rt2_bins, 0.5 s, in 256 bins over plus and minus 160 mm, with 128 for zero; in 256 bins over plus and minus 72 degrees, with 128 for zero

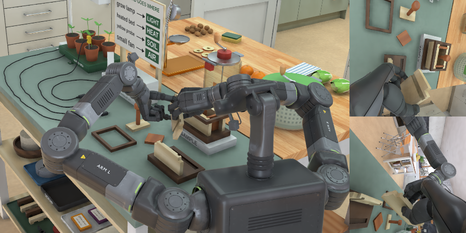R 425 87 207, 68 12 -73, 1 99 17, 9, tips 16 38 123, 22 62 124, 4 61 123, -10 40 66, -21 39 59. L 474 95 202, -24 -93 -29, -44 -16 89, 45, tips 15 -5 124, 15 -84 125, 7 -45 63, -10 -42 56, -22 -42 51. Base. Camera -887 557 947, 83 -29 -47, -30 -95 5

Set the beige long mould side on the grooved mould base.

0 130 123 126 128 132 131 255 128 128 128 128 128 128 128 128 128 128 128 128 128 128 128 138 154 131 131 126 127 104 128 137 128 128 117 128 128 129 131 128 128 130 128 129 131 128 128 128
